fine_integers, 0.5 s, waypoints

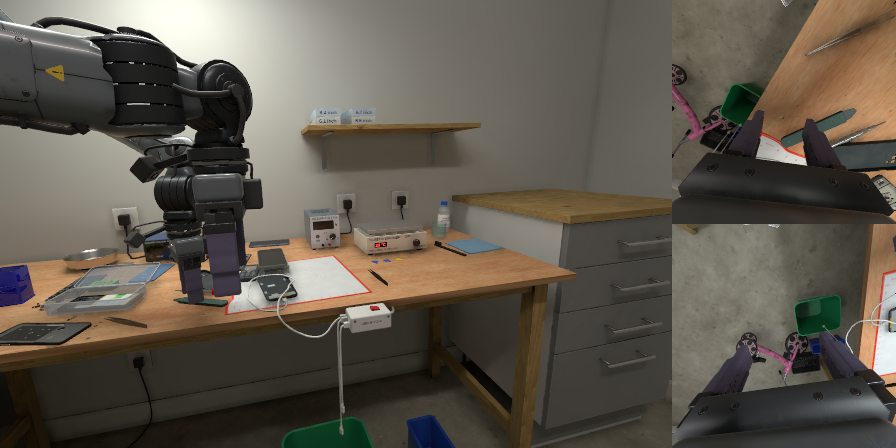R 508 40 184, 0 0 -100, 0 100 0, 94. L 390 302 58, 0 0 -100, -39 92 0, 55. Base. Camera 561 -358 317, 21 96 -20, 97 -22 -4
50847,3992,18435,-2,-31415,-1,9400,38987,30200,5761,6254,-30743,18,5500,0,0,0

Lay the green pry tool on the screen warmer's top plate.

50848,3993,18440,-2,-31415,-3,9400,38952,31342,5838,3490,-31176,18,4000,1,0,0
